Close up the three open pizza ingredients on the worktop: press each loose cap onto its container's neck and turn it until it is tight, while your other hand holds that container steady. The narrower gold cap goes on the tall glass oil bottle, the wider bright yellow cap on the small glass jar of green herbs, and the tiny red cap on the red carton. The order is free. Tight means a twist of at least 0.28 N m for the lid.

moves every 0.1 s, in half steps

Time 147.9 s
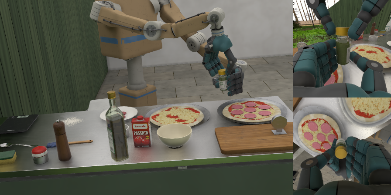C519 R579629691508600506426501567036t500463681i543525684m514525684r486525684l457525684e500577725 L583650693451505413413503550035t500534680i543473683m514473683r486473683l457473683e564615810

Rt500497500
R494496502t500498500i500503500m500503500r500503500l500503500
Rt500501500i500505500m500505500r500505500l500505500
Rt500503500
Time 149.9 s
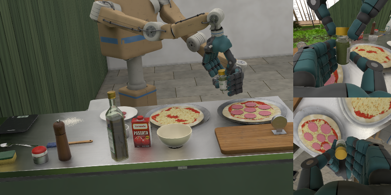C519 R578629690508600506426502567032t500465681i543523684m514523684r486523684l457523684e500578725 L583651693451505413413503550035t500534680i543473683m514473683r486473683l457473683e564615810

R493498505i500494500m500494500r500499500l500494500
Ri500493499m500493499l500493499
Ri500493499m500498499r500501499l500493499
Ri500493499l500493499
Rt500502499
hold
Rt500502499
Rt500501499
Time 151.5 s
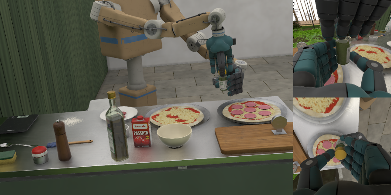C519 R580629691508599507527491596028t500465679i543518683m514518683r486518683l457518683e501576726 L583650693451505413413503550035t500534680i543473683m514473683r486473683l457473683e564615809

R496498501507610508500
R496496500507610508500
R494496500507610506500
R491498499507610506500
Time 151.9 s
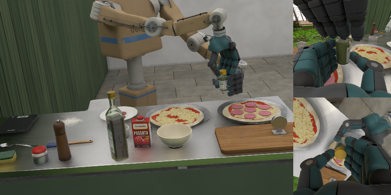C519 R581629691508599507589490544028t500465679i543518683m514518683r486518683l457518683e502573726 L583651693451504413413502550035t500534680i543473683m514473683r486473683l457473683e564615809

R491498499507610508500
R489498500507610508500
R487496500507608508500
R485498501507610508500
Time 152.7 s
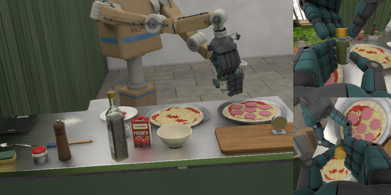C519 R581630689507600507544503410028t500465680i543518683m514518683r486518683l457518683e502570725 L583651693451505413413501549035t500534680i543473683m514473683r486473683l457473683e564615809

R482496504504564505500
R485496506503528501500
hold
hold
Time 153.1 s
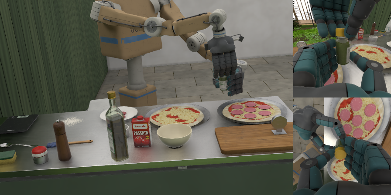C519 R580630688508600506507506400027t500465679i543518683m514518683r486518683l457518683e501573725 L583651693451505413413502549035t500534680i543473683m514473683r486473683l457473683e564616810

R489496506501512502500
R487496505503524501500
R487496505503530501500
R487498505503532501500
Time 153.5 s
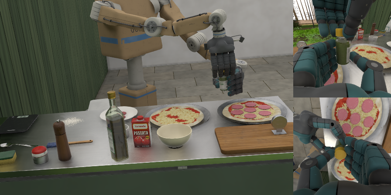C519 R580630688508600506491507401027t500465679i543518683m514518683r486518683l457518683e501573725 L583651693451505413413502549035t500534680i543473683m514473683r486473683l457473683e564616810

R487496505503530501500
R487496505503526501500
R487496505503526501500
R487496505503526501500
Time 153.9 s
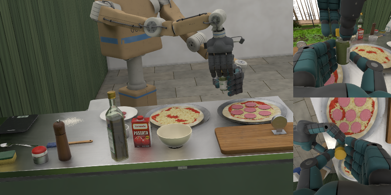C519 R580630688508600506470508405027t500465679i543518683m514518683r486518683l457518683e501573725 L583651693451505413413502549035t500534680i543473683m514473683r486473683l457473683e564615810

R487498505503526501500
R489498504503528501500
R489496504503528501500
R487496505501528502500
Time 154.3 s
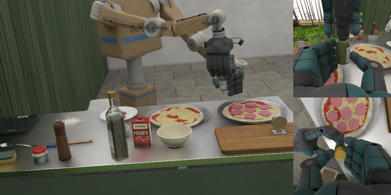C519 R580630688507600506451509413027t500465679i543518683m514518683r486518683l457518683e501573725 L583651693450505413413502550035t500534680i543473683m514473683r486473683l457473683e564615809

R487496505501528502500
R489498504503526501500
R489496504502520499500
R489496504502516499500
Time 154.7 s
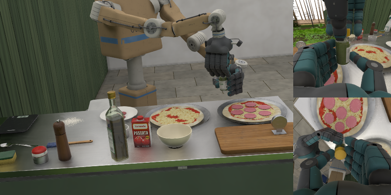C519 R579630689507600506438509422027t500465679i543518683m514518683r486518683l457518683e501575725 L583651694450506414414502550035t500534680i543473683m514473683r486473683l457473683e564615809

R491498503500494500500 L491494505500500500500
R491496503 L493492505
hold
hold
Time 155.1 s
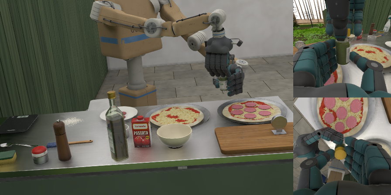C519 R579630688507600506439509421027t500465679i543518683m514518683r486518683l457518683e501574725 L583651693449506414414501551035t500534680i543473683m514473683r486473683l457473683e565614808

hold
Rt500514496i500494498m500494498r500494498l500494498
Rt500500499i500499500m500499500r500499500l500499500
Rt500499500i500501500m500501500r500501500l500501500
Rt500499500i500502500m500502500r500502500l500502500
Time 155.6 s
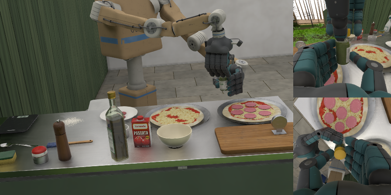C519 R579630688507600506439509422031t500462680i543520684m514520684r486520684l457520684e501574725 L583651693449506414414502551035t500534680i543473683m514473683r486473683l457473683e564614809

Rt500499500i500503500m500503500r500503500l500502500
R489496506t500498500i500503500m500503500r500503500l500503500
Rt500497500i500503500m500503500r500504500l500503500
Rt500497500
Rt500498500r500501500
Rt500500501i500506500m500506500r500506500l500506500
R489496506500514500500t500501501i500508500m500508500r500508500l500508500
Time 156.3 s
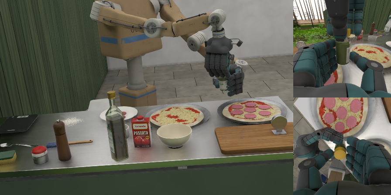C519 R579630689507600506439509422039t500459680i543525684m514525684r486525684l457525684e501574725 L583651693450505414414502550035t500534680i543473683m514473683r486473683l457473683e564614809

R488496507503540501500t500503501
R488496507505558502500t500504500
R488496507506564504500t500505500
R488498507504564505500
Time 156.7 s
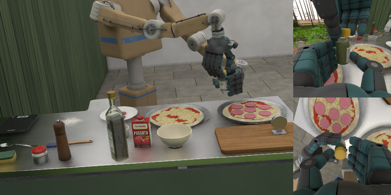C519 R579630689507600506413510451043t500462680i543531684m514531684r486531684l457531684e500576725 L583651693450505414414502550035t500534680i543473683m514473683r486473683l457473683e564614809

R489496506503562503500
R489496506503548503500
R489496504503524501500t500502500
R491496503t500503500
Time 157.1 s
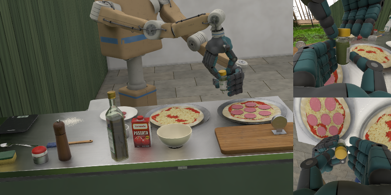C519 R579630689507600506402508483042t500463680i543532684m514532684r486532684l457532684e500577725 L583651693450506414414502551035t500534680i543473683m514473683r486473683l457473683e564614809

L492492507
hold
Rt500501500i500494500m500494500r500494500l500494500
Rt500500499
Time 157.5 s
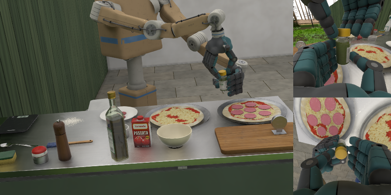C519 R579630689507600506402508483040t500464681i543530684m514530684r486530684l457530684e500576725 L583651693450506414414502550035t500534680i543473683m514473683r486473683l457473683e564614809

Ri500494500m500494500r500494500l500494500
Ri500494500m500494500r500494500l500494500
Ri500494500m500494500r500494500l500494500
Rt500500501i500494500m500494500r500494500l500494500
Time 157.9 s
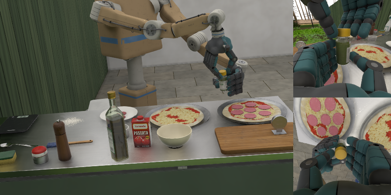C519 R579630689507600506402508483034t500463680i543523684m514523684r486523684l457523684e500576725 L583651693450506414414502550035t500534680i543473683m514473683r486473683l457473683e564614809

Ri500494500m500494500r500499500l500494500
Ri500494500m500494500l500494500
Rt500501500i500494500m500499500l500494500
Ri500493499l500493499
Rm500500499
Ri500493499l500493499
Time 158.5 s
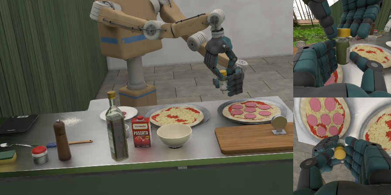C519 R579630689507600506402508483032t500461681i543519684m514519684r486519684l457519684e500577725 L583651693450505414414501550035t500534680i543473683m514473683r486473683l457473683e564614809

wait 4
Rt500507499i500496499m500496499r500496499l500496499
Rt500518495i500492497m500492497r500492497l500492497
Rt500528490i500488495m500488495r500488495l500488495
Rt500530489i500487495m500487495r500487495l500487495
Rm500487495r500487495
Rt500528490
Rt500523493i500489496m500489496r500489496l500489496
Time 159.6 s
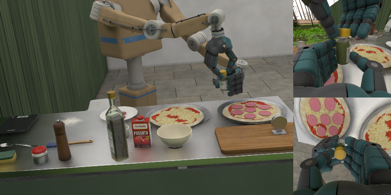C519 R579630689507600506402508483028t500464680i543517684m514518684r486518684l457517684e500576725 L583651693450506414414502550035t500534680i543473683m514473683r486473683l457473683e564614809

Rt500519495i500491497m500490497r500490497l500491497
hold
Rt500524493i500489496m500488496r500488496l500489496 Lt500487496i500506498m500506498r500506498l500506498
Rt500527491i500488495m500487495r500487495l500488495 L492492507t500500501i500499500m500499500r500500499l500499500
Rt500528491i500487495r500486495l500487495 Lt500501500r500499500
Rt500523493i500489496m500489496r500488496l500489496 L492492507t500502500i500499500m500499500r500499500l500499500
Rt500519494i500491496m500490496r500490496l500491496 Lt500502500i500498500m500498500r500498500l500498500
Lt500502500i500497500m500497500r500497500l500498500
Lt500509500i500489500m500489500r500489500l500490500
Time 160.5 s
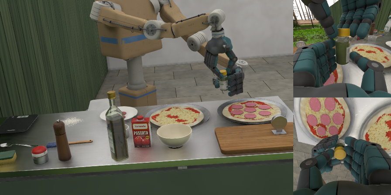C519 R579630689507600506402508483028t500463680i543517684m514517684r486517684l457517684e500576725 L583651694450505414414502550042t500537680i543469683m514469683r486469683l457469683e564614809

Lt500514500i500485500m500485500r500484500l500486500
L492490507t500514500i500485500m500485500r500485500l500485500
L495490510t500509500i500491500l500491500
R489496504 L501492519
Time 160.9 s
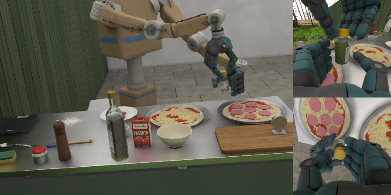C519 R579630689507600506402508483028t500463680i543517683m514517683r486517683l457517683e500576725 L583651694450505414414502550067t500548680i543455684m514455684r486455684l457455684e564615810

R487496500 L507492530
R486496497 L509492535
R484496491 L510490537
R475496479 L509490531
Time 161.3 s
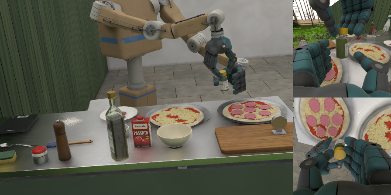C519 R578630688507600506402508483028t500463680i543517683m514517683r486517683l457517683e499577724 L587650701450505414414502550072t500550680i543453684m514453684r486453684l457453684e565618816

R464494466500504500500 L504492522
R453492454499508498500 L498492511500500500500
R442492441499512498500
R429492428502514499500
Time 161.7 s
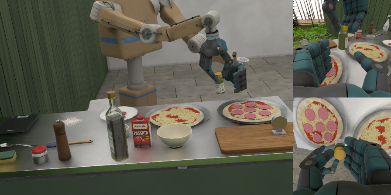C519 R569630677508600505401509489028t500463680i543517683m514517683r486517683l457517683e494581718 L588650703450506414413502550072t500550680i543453684m514453684r486453684l457453684e565619818

R419486419502516499500
R411482416500518500500
R407480415499520498500t500523493i500490496m500490496r500490496l500490496
R407478417499520498500t500526492i500489496m500489496r500488496l500489496
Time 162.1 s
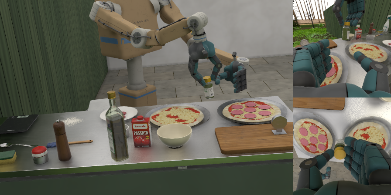C519 R552627659510599505400510502028t500463680i543517683m514517683r486517683l457517683e482583707 L588650703450506414414502550072t500550680i543453684m514453684r486453684l457453684e565619818

R405476416497520499500t500528491i500488495m500487495r500487495l500488495
R426478438500516500500
R462488473500508500500
hold
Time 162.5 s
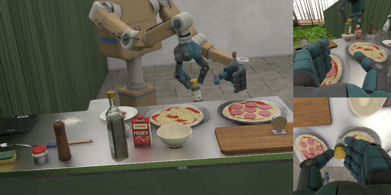C519 R537624645511599504401510513028t500463680i543517683m514517683r486517683l457517683e473582700 L588650703450506414414502550072t500550680i543453684m514453684r486453684l457453684e566619818

L498496507
hold
R476488488498504501500
R438478453499514498500
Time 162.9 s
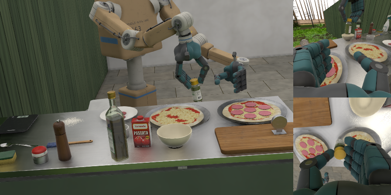C519 R536623644511599502402510514028t500463680i543517683m514517683r486517683l457517683e472582699 L588650703450505414414502550072t500550680i543453684m514453684r486453684l457453684e566619818

R405470429499520496500
R396468426500520494500
R394470433500518494500
R395470441498518494500
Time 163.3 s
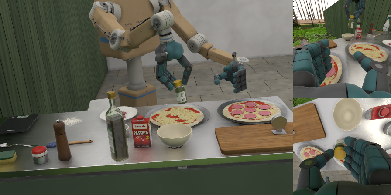C519 R518618629514599501405513527028t500463680i543517683m514517683r486517683l457517683e457579691 L588650703450506414414502550072t500550680i543453684m514453684r486453684l457453684e566619818

R391474449499518496500
R387478455499518496500
R384482464497516499500
R379490474498516501500
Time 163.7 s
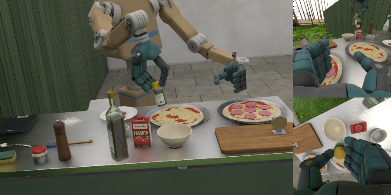C519 R490613616517599497410517540028t500463680i543517683m514517683r486517683l457517683e439578686 L588650703450506414414502550072t500550680i543453684m514453684r486453684l457453684e566619818

R378498482499516503500
R378508488500514504500
R381518495500514506500
R383528501501514508500
